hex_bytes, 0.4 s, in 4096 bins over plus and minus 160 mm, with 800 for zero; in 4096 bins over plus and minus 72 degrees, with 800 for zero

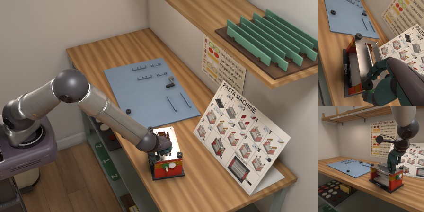R -19 1157 1034, 1 100 1, 44 -1 90, 33, tips 15 22 125, 23 70 125, 6 71 125, -10 41 66, -22 39 59. Base. Camera 1290, -1 65 76, 100 1 0

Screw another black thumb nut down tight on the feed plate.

7FF7EA7FD8057FF72DA61800800800800800800800800800800800800800800800800800800
